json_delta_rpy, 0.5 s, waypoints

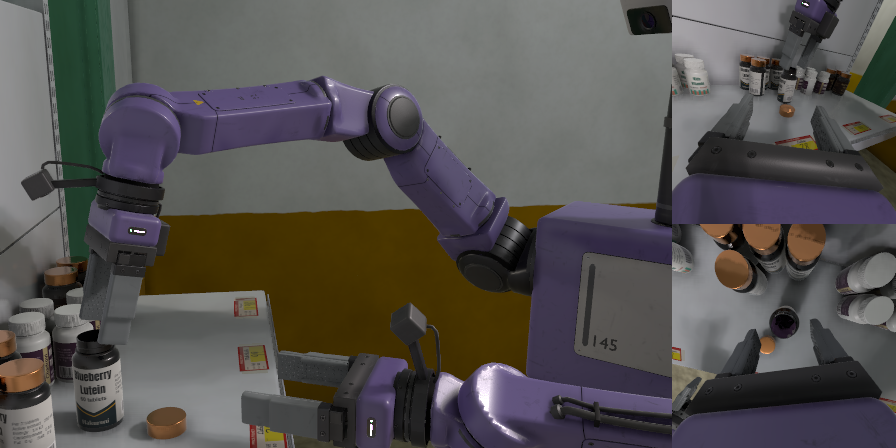R 624 -455 1216, 24 -9 -97, -35 -94 0, 70. L 575 -257 1180, 35 -94 0, -94 -35 0, 82. Camera 1013 134 1475, -79 -57 -22, -59 81 1

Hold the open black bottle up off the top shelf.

{"right": {"position": {"x": 12.8, "y": -5.2, "z": -48.4}, "rotation": {"roll": 0.0, "pitch": -0.1, "yaw": 0.0}}, "left": {"position": {"x": 0.8, "y": -0.9, "z": 0.0}}}
